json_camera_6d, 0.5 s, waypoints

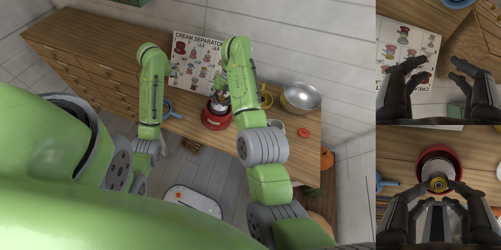R 153 -114 700, 0 48 88, 96 23 -13, 27, tips 18 -21 148, 18 23 148, -18 15 146, -18 -15 146. L -110 -255 725, 0 -19 98, -100 0 0, 43, tips 18 29 146, 18 -29 146, -18 -29 147, -18 29 146. Base. Camera 736, 0 -48 -88
{"right": {"position": [0.153, -0.114, 0.700], "rotation": [0.264, -0.846, 0.463, 0.965, 0.231, -0.126], "gripper": 0.027, "thumb": [0.018, -0.021, 0.148], "index": [0.018, 0.023, 0.148], "middle": [-0.018, 0.015, 0.146], "ring": [-0.018, -0.015, 0.146]}, "left": {"position": [-0.110, -0.255, 0.725], "rotation": [0.001, 0.982, 0.191, -1.000, 0.000, 0.003], "gripper": 0.043, "thumb": [0.018, 0.029, 0.146], "index": [0.018, -0.029, 0.146], "middle": [-0.018, -0.029, 0.147], "ring": [-0.018, 0.029, 0.146]}, "base": [0.000, 0.000, 0.000]}

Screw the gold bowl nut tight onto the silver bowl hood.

{"right": {"position": [0.148, -0.116, 0.702], "rotation": [0.578, -0.715, 0.393, 0.816, 0.505, -0.282], "gripper": 0.010, "thumb": [0.018, 0.016, 0.126], "index": [0.018, -0.028, 0.114], "middle": [-0.018, -0.023, 0.120], "ring": [-0.018, 0.023, 0.120]}, "left": {"position": [-0.110, -0.255, 0.725], "rotation": [0.000, 0.982, 0.191, -1.000, 0.000, 0.003], "gripper": 0.042, "thumb": [0.018, 0.029, 0.146], "index": [0.018, -0.030, 0.146], "middle": [-0.018, -0.028, 0.146], "ring": [-0.018, 0.028, 0.146]}, "base": [0.000, 0.000, 0.000]}
